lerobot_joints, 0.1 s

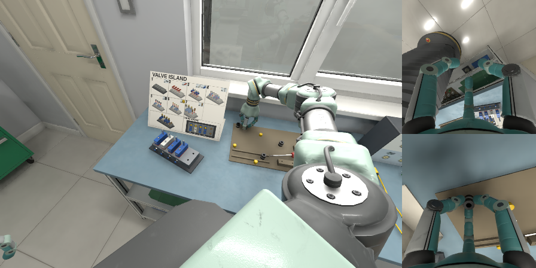R joints 68 69 -86 57 -113 84 -31, 442 -641 801, 1 -2 -100, -99 10 -1, 18, tips 0 -17 147, 15 9 147, -14 8 147. L joints 87 62 -83 126 -128 117 56, 391 290 960, 0 1 -100, 86 51 0, 41, tips 0 28 146, 25 -14 147, -25 -15 147. Torso joints 358. Base. Head -38 46. Camera 89 -49 1394, 55 -43 -72, -61 -79 0
{"right_j1.pos": 67.7, "right_j2.pos": 69.3, "right_j3.pos": -85.6, "right_j4.pos": 56.9, "right_j5.pos": -112.6, "right_j6.pos": 84.4, "right_j7.pos": -31.4, "right_grip.pos": 12, "right_thumb_x.pos": 0.0, "right_thumb_y.pos": -17.2, "right_thumb_z.pos": 146.7, "right_index_x.pos": 14.6, "right_index_y.pos": 8.6, "right_index_z.pos": 146.7, "right_middle_x.pos": -14.3, "right_middle_y.pos": 7.5, "right_middle_z.pos": 146.7, "left_j1.pos": 86.8, "left_j2.pos": 61.7, "left_j3.pos": -82.6, "left_j4.pos": 125.6, "left_j5.pos": -127.6, "left_j6.pos": 116.6, "left_j7.pos": 55.5, "left_grip.pos": 29, "left_thumb_x.pos": 0.0, "left_thumb_y.pos": 28.2, "left_thumb_z.pos": 146.3, "left_index_x.pos": 25.1, "left_index_y.pos": -14.0, "left_index_z.pos": 146.9, "left_middle_x.pos": -25.2, "left_middle_y.pos": -14.8, "left_middle_z.pos": 147.0, "t1.pos": 357.6, "forward.pos": 0.0, "left.pos": 0.0, "turn_left.pos": 0.0, "pan.pos": -37.7, "tilt.pos": 45.7}

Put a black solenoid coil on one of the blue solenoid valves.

{"right_j1.pos": 67.8, "right_j2.pos": 68.9, "right_j3.pos": -85.5, "right_j4.pos": 55.2, "right_j5.pos": -111.8, "right_j6.pos": 85.0, "right_j7.pos": -33.2, "right_grip.pos": 2, "right_thumb_x.pos": 0.0, "right_thumb_y.pos": -10.4, "right_thumb_z.pos": 144.4, "right_index_x.pos": 6.7, "right_index_y.pos": 3.8, "right_index_z.pos": 142.8, "right_middle_x.pos": -5.4, "right_middle_y.pos": 3.1, "right_middle_z.pos": 142.4, "left_j1.pos": 86.8, "left_j2.pos": 61.7, "left_j3.pos": -82.6, "left_j4.pos": 125.6, "left_j5.pos": -127.6, "left_j6.pos": 116.6, "left_j7.pos": 55.6, "left_grip.pos": 29, "left_thumb_x.pos": 0.0, "left_thumb_y.pos": 28.1, "left_thumb_z.pos": 146.3, "left_index_x.pos": 25.0, "left_index_y.pos": -13.9, "left_index_z.pos": 146.9, "left_middle_x.pos": -25.7, "left_middle_y.pos": -14.6, "left_middle_z.pos": 146.8, "t1.pos": 357.6, "forward.pos": 0.0, "left.pos": 0.1, "turn_left.pos": 0.0, "pan.pos": -37.7, "tilt.pos": 45.7}
